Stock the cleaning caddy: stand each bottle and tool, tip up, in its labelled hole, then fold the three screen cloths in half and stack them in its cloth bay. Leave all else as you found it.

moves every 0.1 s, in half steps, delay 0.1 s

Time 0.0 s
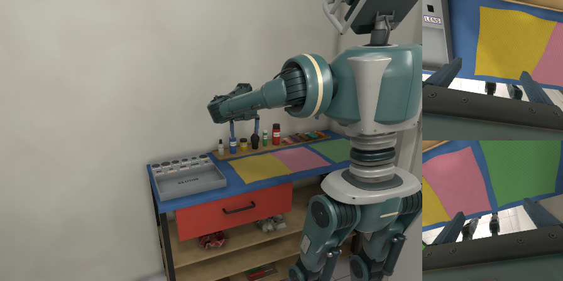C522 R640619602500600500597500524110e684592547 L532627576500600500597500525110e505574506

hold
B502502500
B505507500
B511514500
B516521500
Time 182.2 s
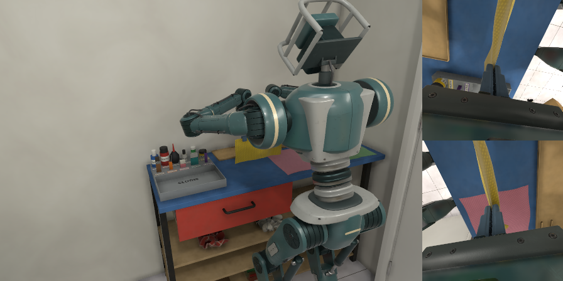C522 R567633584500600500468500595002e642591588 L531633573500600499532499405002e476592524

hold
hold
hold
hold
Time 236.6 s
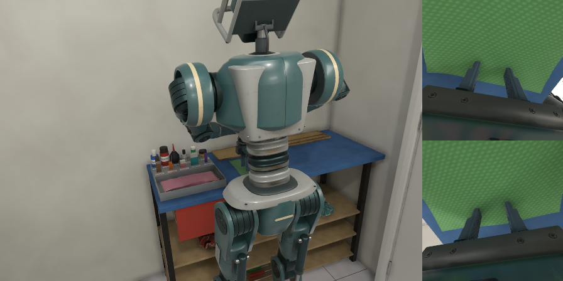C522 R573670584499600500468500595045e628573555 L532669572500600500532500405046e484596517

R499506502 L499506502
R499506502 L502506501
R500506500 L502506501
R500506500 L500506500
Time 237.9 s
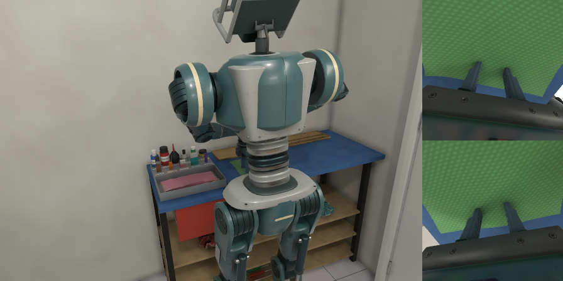C522 R572672585500600500468500595041e627574556 L532672572500600500532500405042e486596517

hold
hold
hold
R501506498499500502496 L498506499498500499496
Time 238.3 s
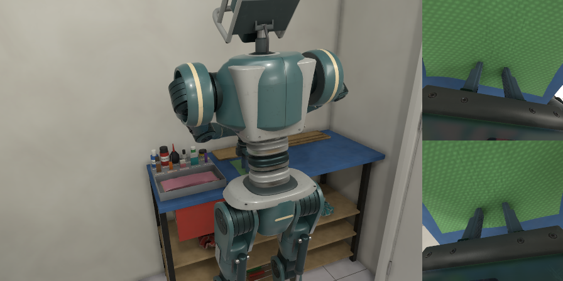C522 R572672585500600500468500595037e627574556 L532672572500600500532500405037e486596517

hold
R501508498
hold
R503506497500500500496 L498506499500500500495
hold
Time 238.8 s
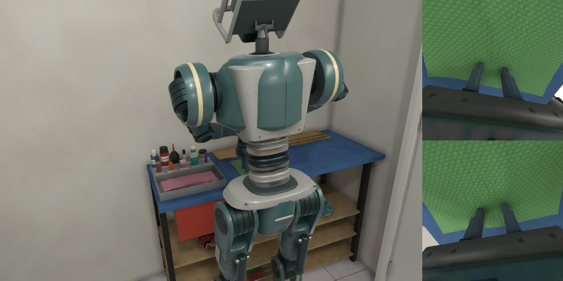C522 R572672585499600500468500595033e627574556 L532672572500600500532500405034e486596517

L498508499
R501508498498500499500
R501508498498500499495 L498506499500498500496
hold
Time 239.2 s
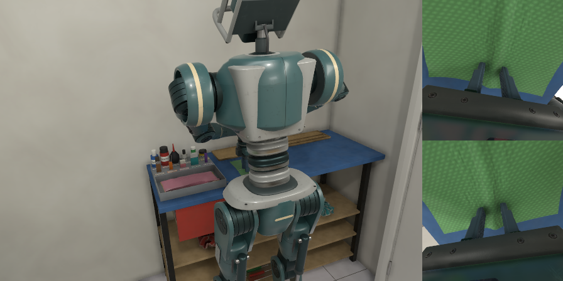C522 R572672585499600500468500595029e627574556 L532672572500600500531500405029e486596517

hold
R501506498
R501506498500500500496 L497508500499500502496
hold
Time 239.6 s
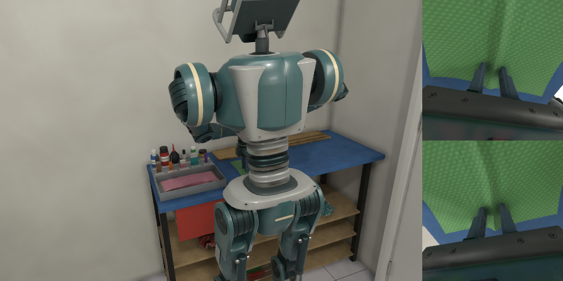C522 R572672585500600500468500595022e627574556 L532672572500600501532500405023e485596517

L497506500
hold
R501508498498500499495 L497506500500500500495
hold
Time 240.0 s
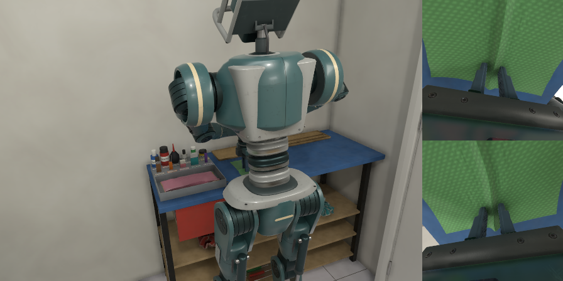C522 R572672585500600500468500595018e627574556 L532672572500600500532500405018e486596517

R501506498
L498508499
R501506498500500500496 L498508499498500499495
hold
R501508498 L497506500
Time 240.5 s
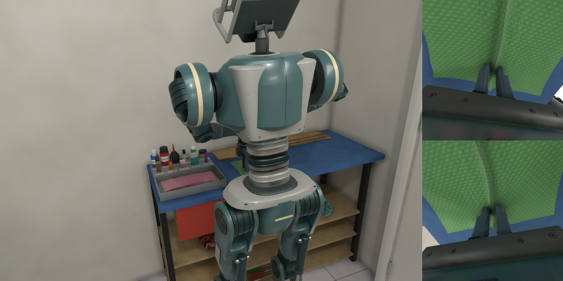C522 R572672585500600500468500595013e627574556 L532672572500600500532500405013e486596517

hold
R501508498499500502493 L498506499499500502494
R501506498499500502493 L498508499499500502494
L498508499500500500495
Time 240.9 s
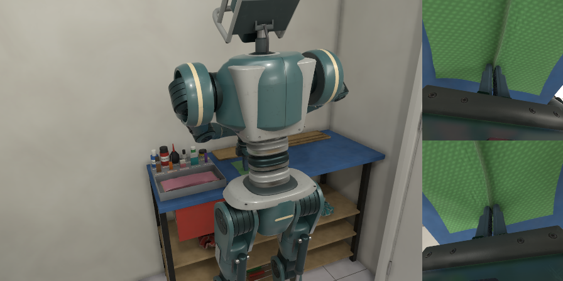C522 R572672585499600500468500595004e627574556 L532672572500600500532500405005e486596517

R503506500498500499495
R503508500 L498506499
hold
hold
R501506498 L498508499
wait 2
R503500500 L498502499
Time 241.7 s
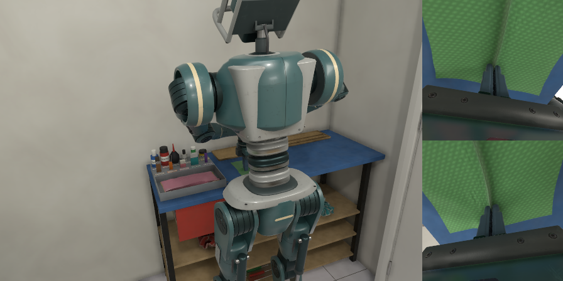C522 R572672585500600499468500595002e627574556 L532672572500600501531501405002e485596517

R503494500 L498494499
R501482498 L498482499
R500470500 L497472500
R500464500 L499464502
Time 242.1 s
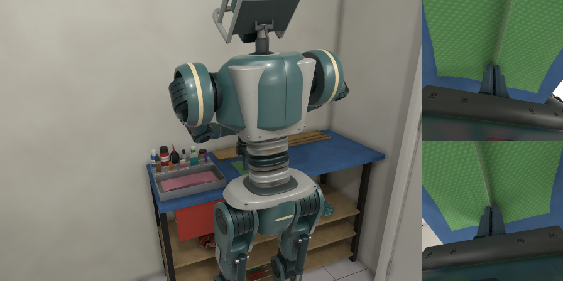C522 R572669585500600499468501595002e628573555 L532669572500600500531500405002e484596517

R500462500 L499462502
R502462501 L500460500
R502460501 L500460500
R500460500501498498500 L498460499499498502500
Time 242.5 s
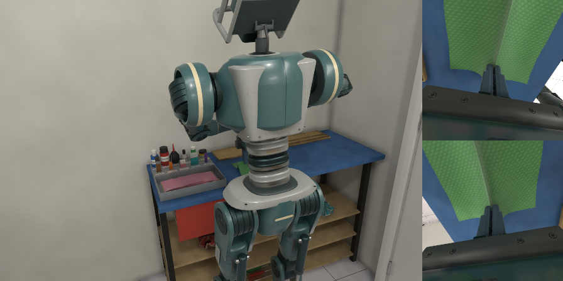C522 R573661585500600499468501595002e631569555 L532661572500600500532500405002e481595518

R500460500 L498460499
R500460500 L500460500
R500460500 L499460502
R500460500 L500460500
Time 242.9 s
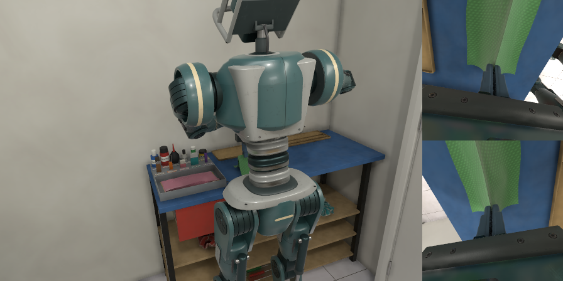C522 R572652584500600500467500595002e633566554 L532652572500600500532500405002e479593520

R500462500 L500460500
R502466501e510480498 L500464500
R500472500e506482499 L498470499
R500480500 L498480499
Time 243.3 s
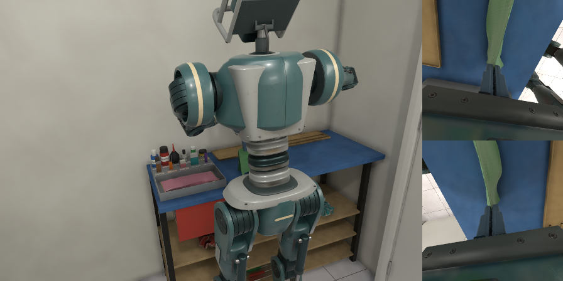C522 R573644585500600500467500595002e635562554 L532644572500600500532500405002e477590521

R500486500 L499488502
hold
L500498500
hold
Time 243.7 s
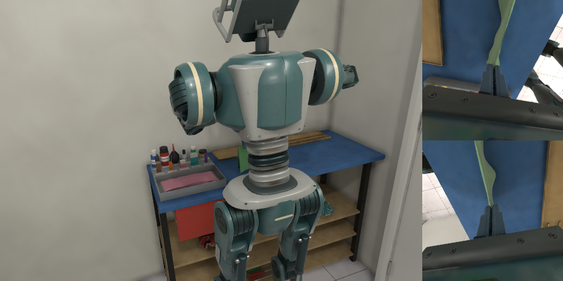C522 R573642585500600500467500595002e636561554 L532642572500600500532500405002e477589522

hold
hold
hold
hold
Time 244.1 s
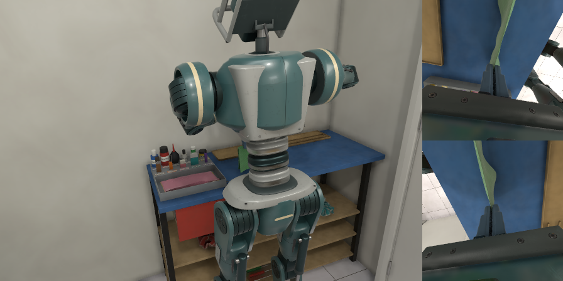C522 R573642585500600500467500595002e636561554 L532642572500600500532500405002e477589522

R496492499 L494492498
R487484497502502501500 L485484496
R477472497 L478472492
R471464494 L472464490
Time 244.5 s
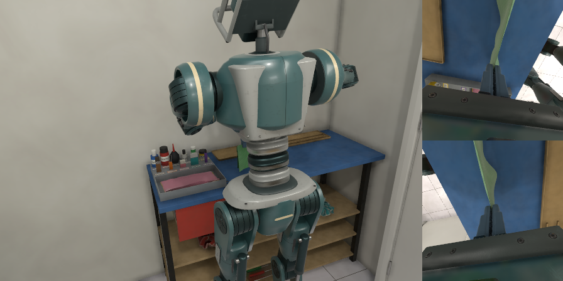C522 R571639584499600500468500595002e636560554 L530640571500600500532500405002e475589522

R464458491 L465458489
R456458490 L456458487498502499500
R446468490 L449468487e447492495
R440482488 L442482486
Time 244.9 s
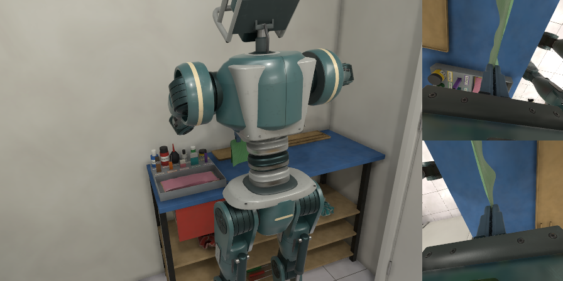C522 R562631582499600500468499595002e632559557 L522631569501600500532500405002e467588521

R436492487e450500529 L436492487499500502500
R436496487 L435498485
R436500487 L435500485
R436502487 L436500487
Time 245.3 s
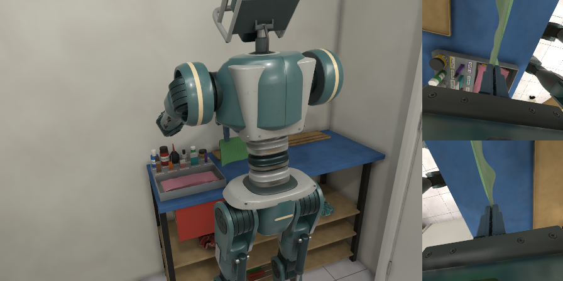C522 R549629579500600500468500595002e623559562 L508629566500600500532500405002e455588518

R436500487 L436500487
R435500485 L435502485
R436500487 L435500485
R436500487 L436500487
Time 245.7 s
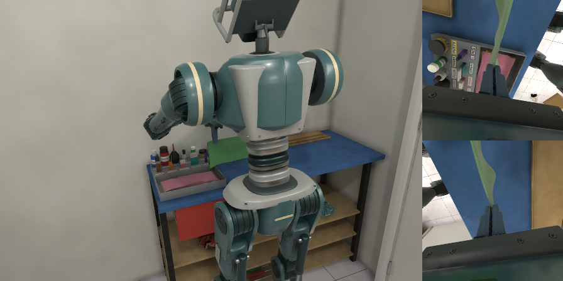C522 R535629576500600500468500595002e611561567 L495629563500600500532500405002e444588512

R436500487 L436500487
R436500487e436504509 L436500487
R435500485e437500508 L435500485
R436500487e437500505 L435502485
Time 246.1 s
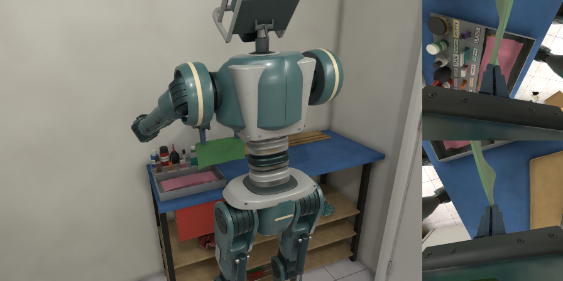C522 R521629573500600500468500595002e598563569 L481629560500600500532500405002e434587505

R436500487 L436502487
R435500488 L436500487
R436500487 L435500485
R436500487 L436500487
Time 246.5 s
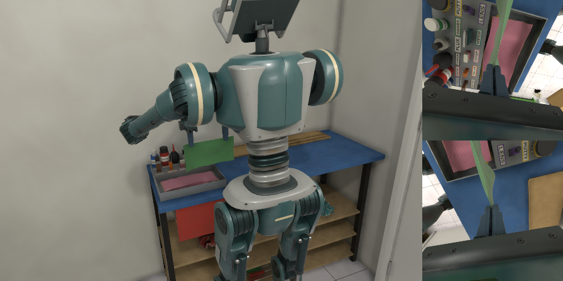C522 R507629570500600500468500595002e584563569 L467629557500600500532500405002e426586497

R436500487 L436500487
R436500487 L436500487
R435500485 L436500487
R436502487 L436502487
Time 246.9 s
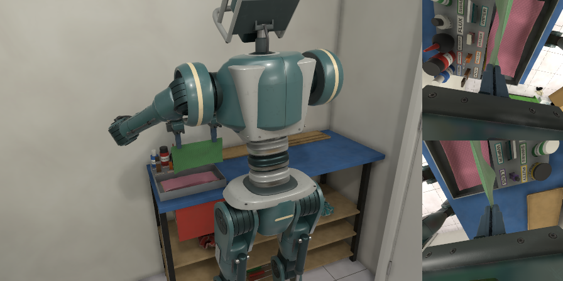C522 R494629567500600500468500595002e570565567 L454629554500600500532500405002e419583489

R439512489 L439512489
R447524493 L447524493
R467534499e461510481 L466534498
R486538504 L485540503
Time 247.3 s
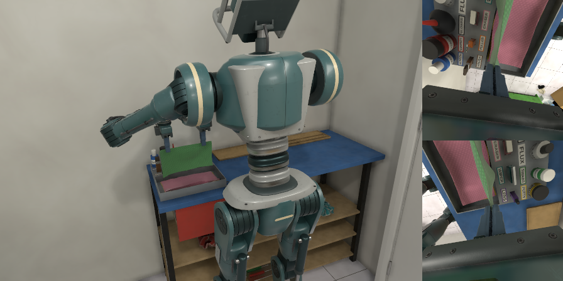C522 R482633565500600500468500595002e557567562 L441633552500600500532499405002e415581482

R498532506 L499534504
R500524503 L500522503
L499510502
R500504500 L500504500
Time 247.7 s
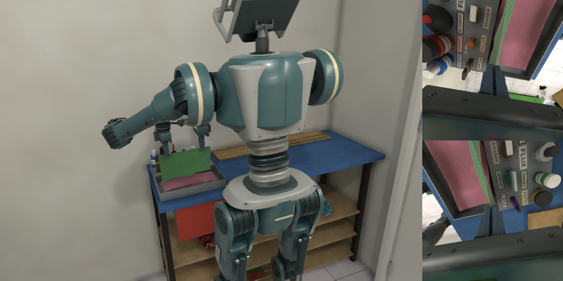C522 R481639566500600500468500595002e555569560 L441639552500600500532500405002e416583482

hold
hold
hold
hold
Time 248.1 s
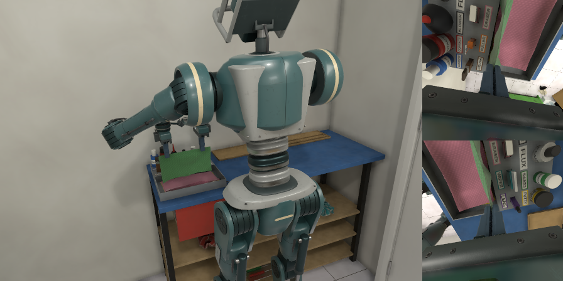C522 R481639566500600500468500595002e555569560 L441639552500600500532500405002e416583482

hold
hold
hold
hold
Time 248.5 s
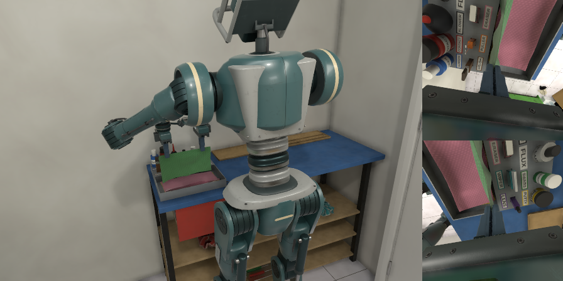C522 R481639566500600500468500595002e555569560 L441639552500600500532500405002e416583482

hold
hold
hold
hold
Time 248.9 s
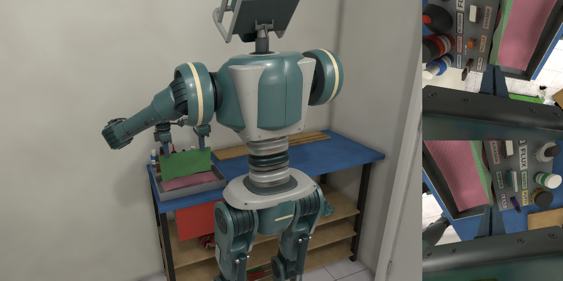C522 R481639566500600500468500595002e555569560 L441639552500600500532500405002e416583482

hold
hold
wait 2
R499500502 L499500502
R498500506 L498500506
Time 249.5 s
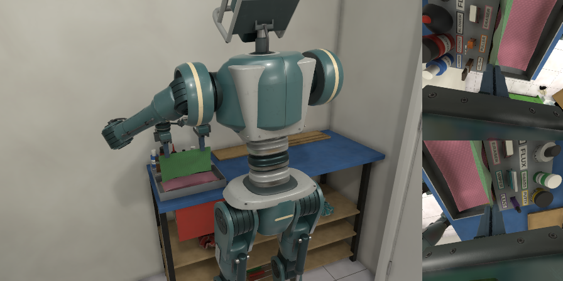C522 R481639566500600500468500595002e555569560 L441639552500600500532500405002e416583482

R496498507 L498498509
R497498510 L497498510
R497498513 L496498512
R496498515 L496498515
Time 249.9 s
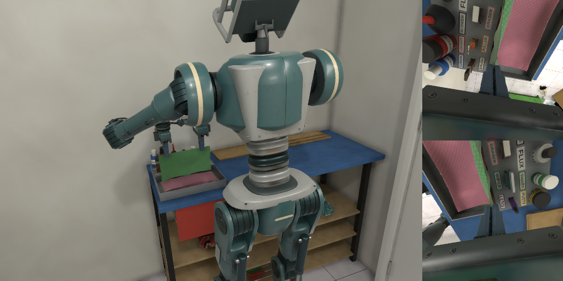C522 R480639567500600500468500595002e554569560 L440639554500600499532499405002e416583483

R496498512 L496498515
R497498510 L496500512
R498500506 L496500507
R499500504 L499500504
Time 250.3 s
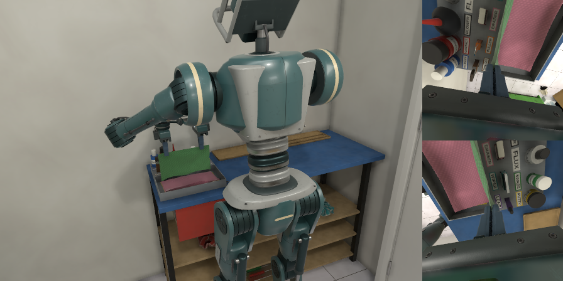C522 R479638570500600500468500595002e553569559 L439638557500600499532499405002e417583485

hold
R499500502498502499500
hold
hold
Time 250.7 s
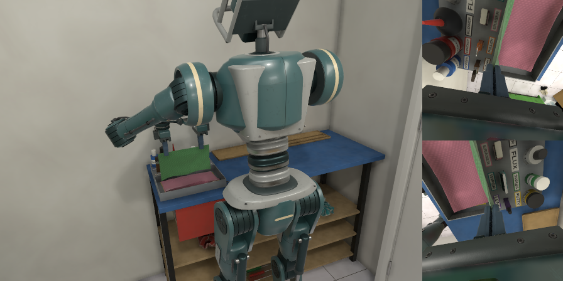C522 R479638571500600500469500595002e552569559 L439638557500600500532500405002e418583486

hold
hold
hold
hold
hold
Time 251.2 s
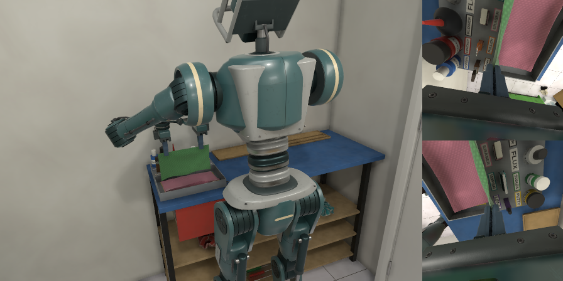C522 R479638571500600500469500595002e552569559 L439638557500600500532500405002e418583486

R503502497 L500502497
R502506494500498500500 L501504493
R503510490 L504506488503500500500
R504512485503498500500 L505508484
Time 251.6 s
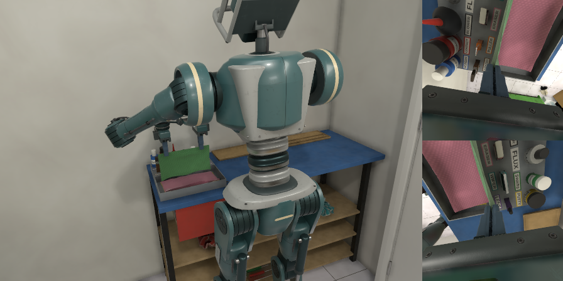C522 R479639570500600500469500595002e552569559 L439639557500600500532500405002e417583485

R506512479 L506508479
R508510478502500501500 L508508478502498501500
R508512478502500501500 L509510476504500501500
R508514478504500501500 L508510478504500501500
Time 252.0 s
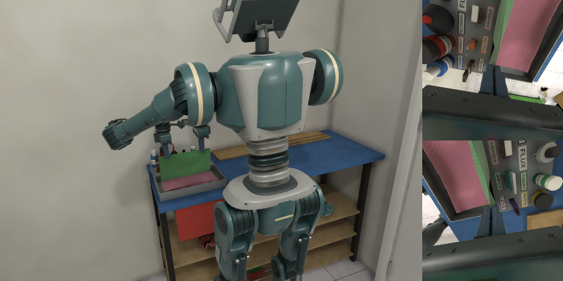C522 R481641566500600501468499595002e554571559 L441641553500600501532501405002e416584481

R508514478504500501500 L506512477504500501500
R508514478506500502500 L506514479506500502500
R506514479506500502500 L505516481506500502500
R506514479506500502500e506500502 L505516484506500502500
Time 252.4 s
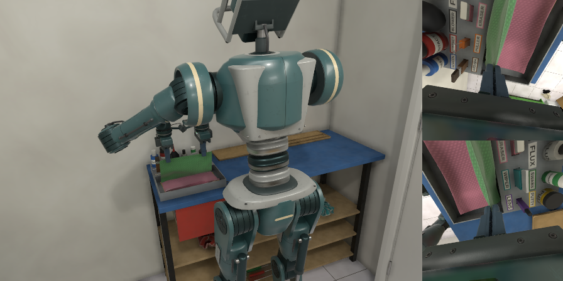C522 R482644562498600504468495595002e557573560 L442643548498600505532505405002e415584476

R505514484506500502500 L505516484506500502500
R506512487506500502500 L506512487504500501500
R503508490504500501500 L503510490503500500500
R502504494 L501506496503500500500
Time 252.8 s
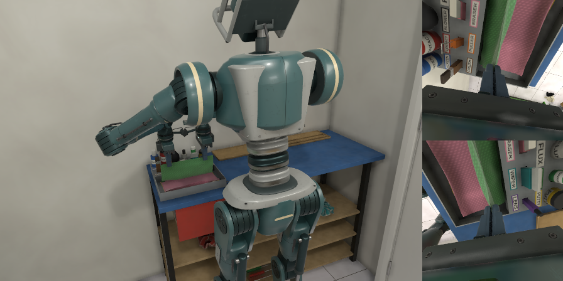C522 R484647558497600509468491594002e558573560 L443646544497600509532510406002e414585471

hold
R501502498
L500500500
hold
hold
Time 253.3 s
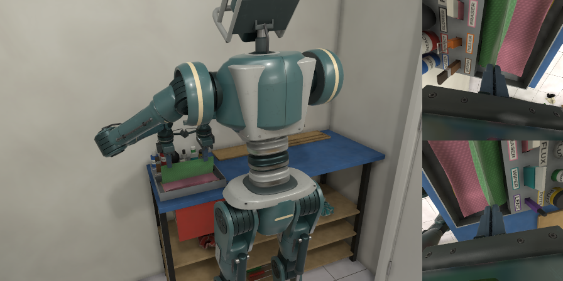C522 R484648557497599510468490594002e558574560 L443647544497599510532511406002e414585470

R501502498503500500500 L501502496502500501500
R502506494 L502506494503500503500
R503510490504500501500 L503512490504500501500
R504514485506500502500 L504514485504500501500
R504516483507500504500 L505516481506500502500
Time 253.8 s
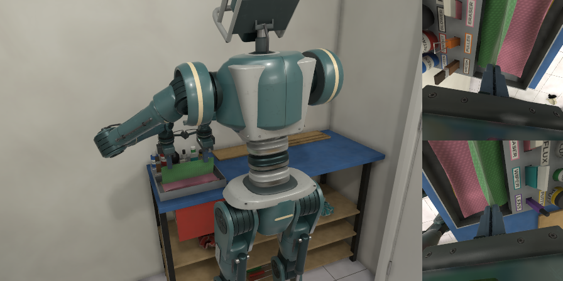C522 R484649556497599512468488594002e558574560 L444649543496599512532513406002e414585469

R505518481507500504500 L506520479507500504500
R506518479509500502500 L506520479507500504500
R508518481509500502500 L508520481507500504500
R506520479506500502500 L507520482509500502500
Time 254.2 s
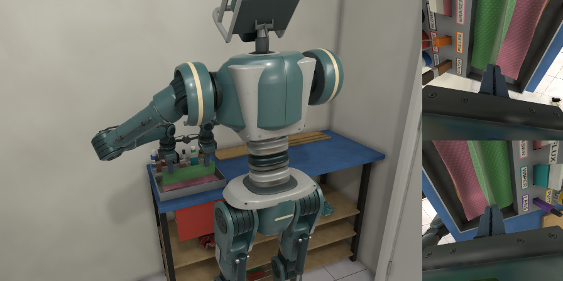C522 R485653552494598517468482593002e559576559 L445652538494598517531518407002e413585464

R506520479506500502500 L505520481509500502500
R505520481509500502500 L506520479507500504500
R505518481509500502500 L506520479507500504500
R506518479507500504500 L505520481507500504500
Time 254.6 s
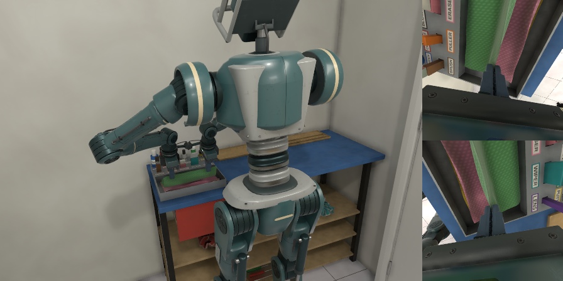C522 R487657548493597523469476592002e558579558 L447657534492597522531524408002e413586460

R508520481507500504500 L505520481509500502500
R507520482507500504500 L508520481509500502500
R507520482509500502500 L508520481509500502500
R505518484507500501500 L505518484506500502500
